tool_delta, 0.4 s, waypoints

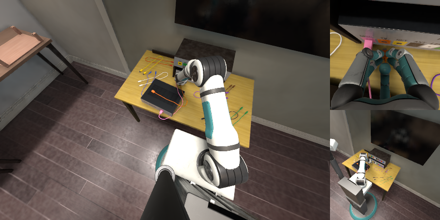R 155 826 694, 17 79 59, 38 50 -78, 18, tips 0 -16 147, 15 -5 147, 9 12 146, 12 -17 93, -13 -5 146. Base. Camera 1637, 0 91 42, 100 0 0

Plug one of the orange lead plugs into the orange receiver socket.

R497505504492489493501t500500500i500500500m500499500r500500501l500500500 B500500500
